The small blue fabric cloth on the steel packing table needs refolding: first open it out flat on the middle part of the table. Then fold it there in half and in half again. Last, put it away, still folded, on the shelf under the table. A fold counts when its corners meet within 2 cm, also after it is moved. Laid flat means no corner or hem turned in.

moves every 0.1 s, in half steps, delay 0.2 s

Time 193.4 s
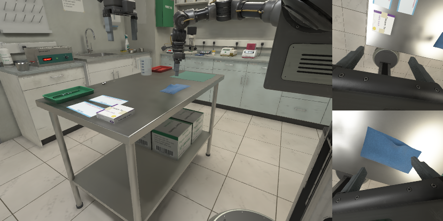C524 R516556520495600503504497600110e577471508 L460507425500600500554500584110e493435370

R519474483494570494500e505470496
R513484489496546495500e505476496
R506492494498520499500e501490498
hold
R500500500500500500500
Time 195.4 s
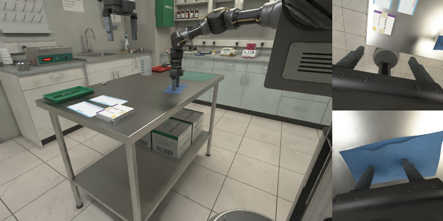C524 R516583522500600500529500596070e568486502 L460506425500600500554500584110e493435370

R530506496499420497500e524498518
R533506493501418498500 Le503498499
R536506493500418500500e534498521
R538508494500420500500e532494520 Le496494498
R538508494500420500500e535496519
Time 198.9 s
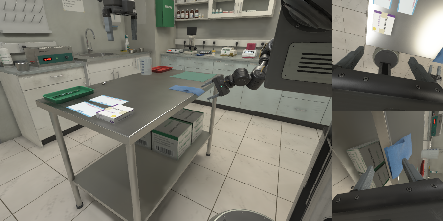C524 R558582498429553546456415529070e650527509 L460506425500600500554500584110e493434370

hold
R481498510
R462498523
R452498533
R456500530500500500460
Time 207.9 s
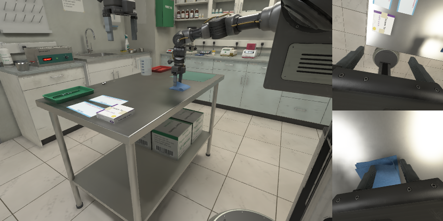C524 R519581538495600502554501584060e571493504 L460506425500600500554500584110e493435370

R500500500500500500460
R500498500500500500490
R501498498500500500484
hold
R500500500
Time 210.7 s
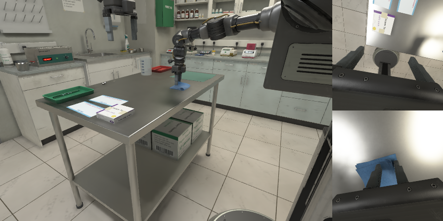C524 R520580542495600502554501584030e568494502 L460507425500600500554500584110e493435370

R519502520
R513510514
R505516507
R500514500
R500502500
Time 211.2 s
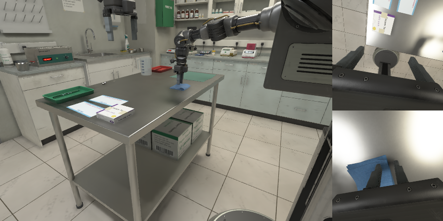C524 R524581546495600502554501584030e569495502 L460506425500600500554500584110e493435370

R501472498
R503444499501496498540
R505432496503478499540
R509446487503454499540
R512462482501436498533
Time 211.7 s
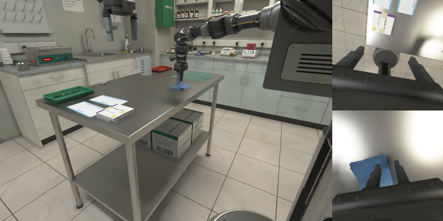C524 R524575546496600502552500585040e570492504 L460507425500600500554500584110e493435370

R513474480502426496500e534460521
R514482478502422496500e532460516
R514484475502420496500
R514482475502422496500
R514480478502422496500
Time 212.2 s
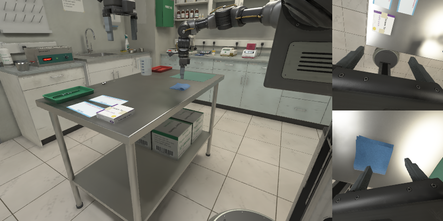C524 R527567542496600502497498600080e580481510 L460507425500600500554500584110e493434370

R516480479502422496500
R514482478501420498500
R514482478502420496500
R513482480502426496500
R508488486501452498500
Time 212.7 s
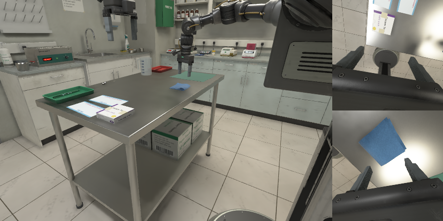C524 R530563536497600502435497576080e586474513 L460507425500600500554500584110e493434370

hold
R501500498500496500500
hold
hold
R483530498498500499470
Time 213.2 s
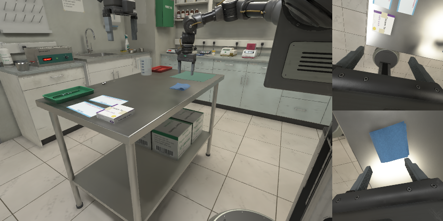C524 R532561534498600502416497554080e588471514 L460507425500600500554500584110e493434370

R467560498496496498500
R459582496497494496500
R458580497497494496500
R470564500
R484544505
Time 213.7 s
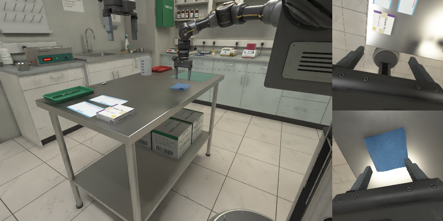C524 R526573533500600500414499552080e580478510 L460506425500600500554500584110e493434370

R498528508
R500524504500496500500
R500514500500472500500
R505510491500446500500
R511510483502428501500e528496520
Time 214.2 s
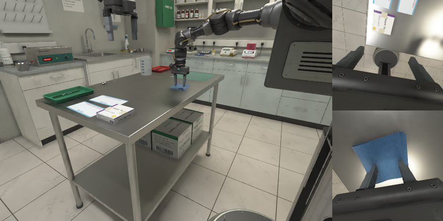C524 R523582534500600500413501549050e572487505 L461506425500600500554500584110e493434370

R514510478501426503500e532490525
R520510472499426502500e533490523
R522510469499426502500e534490521
R523508462500424500500
R525510459499424502500
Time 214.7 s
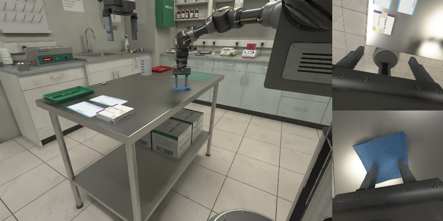C524 R526582529500600500400500493050e576484508 L461506425500600500554500584110e493435370

R527510455497424501500e533492518
R529508452497426501500e532494516
R528508449497426501500e529496514
R532508447497430501500e529492514
R533508445497452501500e527490513
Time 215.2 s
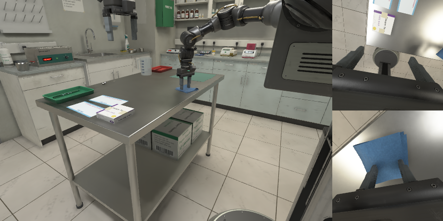C524 R531582519500600501424501435050e583481512 L460506425500600500554500584110e493435370

R533504445497474501500
R521474461
R511446481498502504519
R505444491499524513500
R508462490502544526500
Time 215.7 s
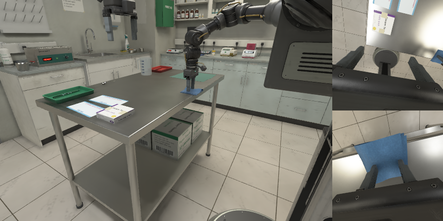C524 R538579508500600501446500416050e588477514 L460507425500600500554500584110e493434370

R510478490502558533500
R510480490503562536500
R508480490503562536500e565508515
R507480492505560537500e558506511
R508480490505560537500
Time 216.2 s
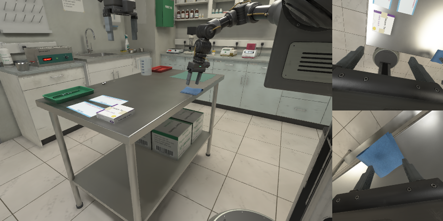C524 R540570506478597507419485444069e604475520 L461506425500600500554500584110e493434370

R510480490503560536500
R517488486498556540500
R524498481495552545500
R532510474493546551500
R533512470492540552500
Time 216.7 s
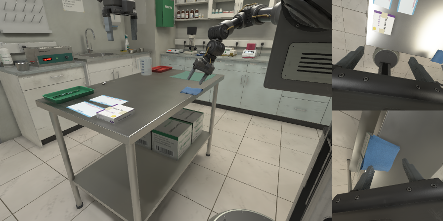C524 R542566503455586525411457488069e616478522 L460506425500600500554500584110e493434370

R531512476493530542500
R522506485496520528500
R513502489497514521500
R508504486497512519500
R510504490497512519500
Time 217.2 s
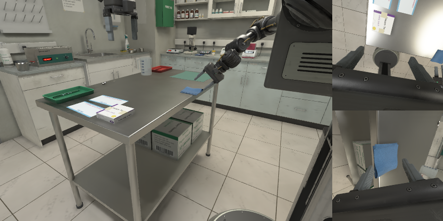C524 R549569498437569535430430514069e635494522 L461506425500600500554500584110e493435370

R509502491498510520500
R515506494498512520500
R515514494498514520500
R516522495497516521500
R515530497500516521500
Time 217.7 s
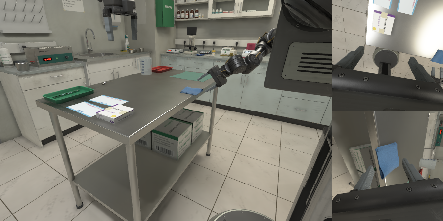C524 R553570495431561540444421524069e647513516 L461506425500600500554500584110e493435370

R510552499501510514500
R503570499502504508500
R498554499
R499524497
hold
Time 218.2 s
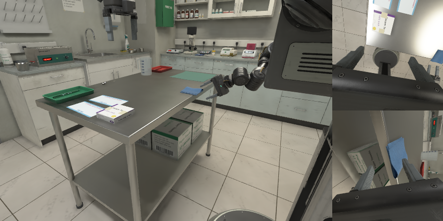C524 R555582495429553546456415529069e649531507 L460506425500600500554500584110e493435370

hold
hold
hold
R478498511496492503500
R460498523492484507500
R453500536489478508500
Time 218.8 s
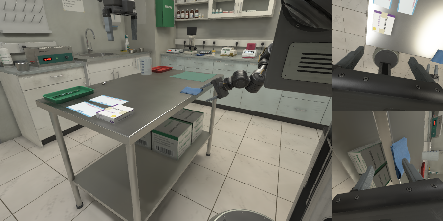C524 R555583494429553546456415529069e649533506 L460506425500600500554500584110e493435370

R459504532488478505500
R475502520492486502500
hold
hold
R500498500500500500460
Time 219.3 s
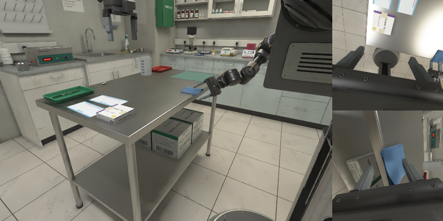C524 R546583501421552532456415529069e649519513 L460507425500600500554500584110e493435370

R500500500500500500460
R500500500500500500460
R500500500500500500460
R500500500500500500460
R500500500500500500470
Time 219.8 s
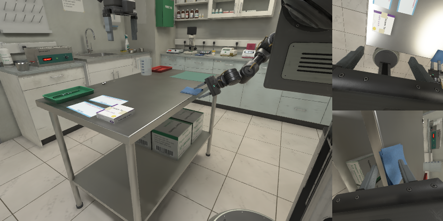C524 R546583501420552531456415529044e649518513 L460507425500600500554500584110e493435370

hold
hold
hold
hold
hold
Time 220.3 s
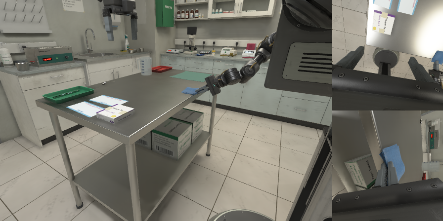C524 R546582501420551531457414528005e649518513 L460506425500600500554500584110e493435370

hold
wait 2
R503494474 L502476492
R504478447497500494500 L504452480
R503478417492500486500 L505434471e520448472
R503490399487498479500 L508434465e526446473
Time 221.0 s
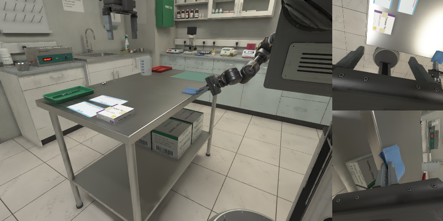C524 R546581498420551531456415529004e649519513 L461504424500600500554500584110e493434370

R501506386481498473500 L507434467
R499518385481500471500 L506438469
R491534397486500476500 L504438472
R484550409490500485500 L504440472e535458483
R476568423495500493500 L507438472e538458485
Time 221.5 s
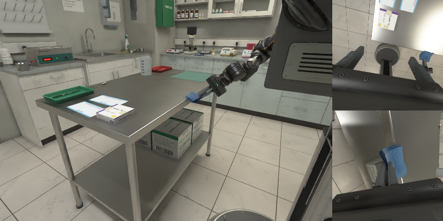C524 R546581473431569524441429538004e640525512 L462488416500600500554500584110e499422363

R475580434497500496500 L510438469
R470586442 L509436471
R466588445 L506440473e533482507
R476562461 L502462483e521494512
R489528483 L501484494
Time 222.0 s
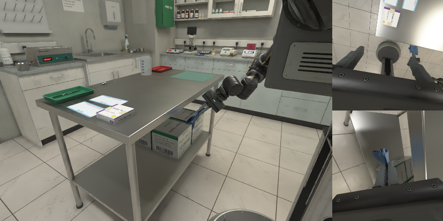C524 R540599455435573521437433540004e630550495 L464472409500600500554500584110e507413360

hold
R502500501
hold
hold
hold
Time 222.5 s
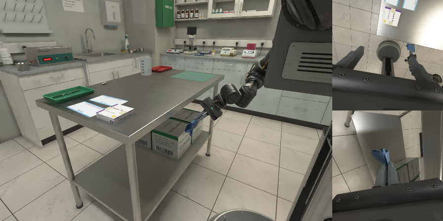C524 R538605452435573521437433540004e627556489 L464469408500600500554500584110e510412362

hold
L499500497
hold
L499500497
hold
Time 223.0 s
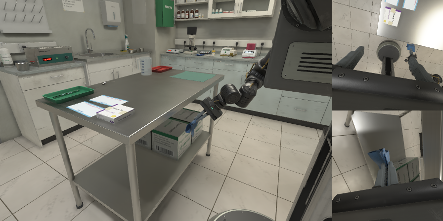C524 R538605452435573521437433540004e627556489 L464469408500600500554500584110e510412362

hold
hold
hold
hold
hold
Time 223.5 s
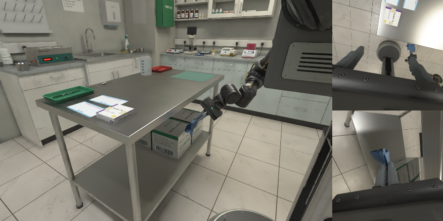C524 R538604452435573521437433540004e627556489 L464469408500600500554500584110e510412362

hold
hold
hold
hold
hold
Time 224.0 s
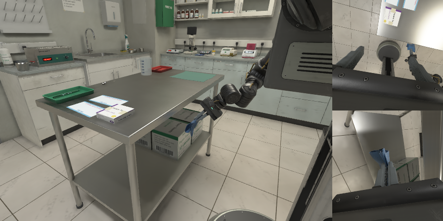C524 R538604452435573521437433540004e627556489 L464469408500600500554500584110e510412362

hold
hold
R500502500 L500504500
R500508500e502514496 L500510500e499512502
R500518500e502522496 L500518500e501520503
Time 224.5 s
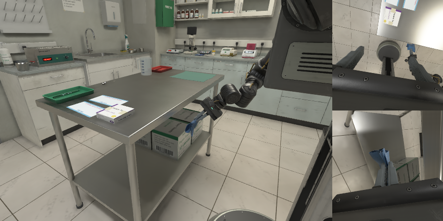C524 R538605452435573521437433540004e627556489 L464469408500600500554500584110e510412362

R501526498e502530496 L500524500e503528504
R500532500e500532500 L500530500e500532500
R501538498e500540500 L500540500e500540500
R500546500e500546500 L501548498e496546498
R500552500e500546500 L499552497e494548494
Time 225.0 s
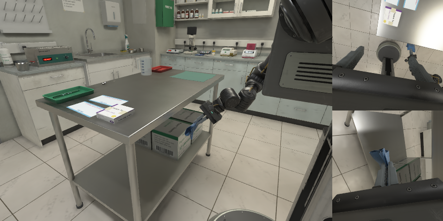C524 R538610452435573521438433540004e628561488 L464475408500600500554500584110e510417362

R500556500e502546501 L500554500e490548492
R500552500e500546500 L500552500e491546495
R501546498e500546500 L500548500e496546498
R501544498e500546500 L501544498e500546500
R500544500e500546500 L502542501e502544501
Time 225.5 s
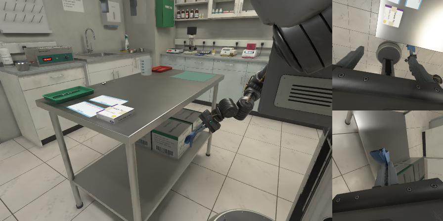C524 R538623452435573521438433540004e628572488 L464488408500600500554500584110e508429361

R500546500e500544500 L502544501e500544500
R500542500e500544500 L500544500e500544500
R500544500e500544500 L499546497e498544499
R500544500e500544500 L500544500e500546500
R500544500e499544502 L500544500e502544501
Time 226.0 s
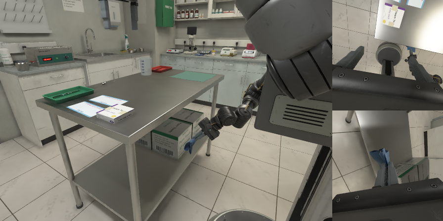C524 R538634452435573521438433540004e628583488 L464499408500600500554500584110e508440361

R500544500e500544500 L500544500e500544500
R500544500e500546500 L501544498e498544499
R501544498e500546500 L501544498e498546499
R500542500e497544501 L500542500e502544501
R500544500e499546502 L500544500e502544501
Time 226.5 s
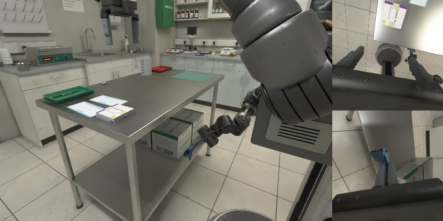C524 R538645452435573521437433540004e628594488 L464510407500600500554500584110e508451361

R500544500e500546500 L500544500e504544502
R500546500e500546500 L500546500e498546499
R500544500e500544500 L500546500e498546499
R500544500e500546500 L500544500e500546500
R501544498e500546500 L500544500e500546500
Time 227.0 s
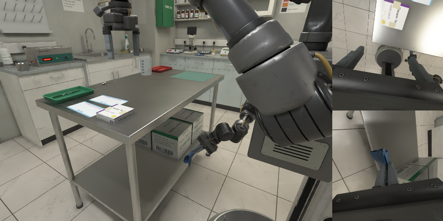C524 R538656452435573521438433540004e628605488 L464521408500600500554500584110e508462361

R501544498e500544500 L500544500e500544500
R500542500e499544502 L501544498e500544500
R500544500e499544502 L501544498e502544501
R500546500e500546500 L500544500e500546500
R501546498e500546500 L500544500e500546500
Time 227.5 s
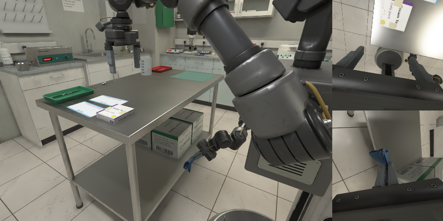C524 R538667452435573521438433540004e628617488 L464532407500600500554500584110e508473361

R500544500e500546500 L500544500e500544500
R500544500e500544500 L500546500e498544499
R500544500e500544500 L500544500e500544500
R500544500e500544500 L500544500e500544500
R500544500e500544500 L500544500e500544500
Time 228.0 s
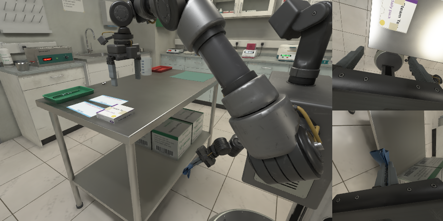C524 R538678452435573521438433540004e628628488 L464543408500600500554500584110e508484361

R500544500e500544500 L501544498e498544499
R503544499e500544500 L501544498e500544500
R500542500e499544502 L500542500e502544501
R500538500e497546501 L500538500e507544504
R500532500e497546501 L500532500e513542509
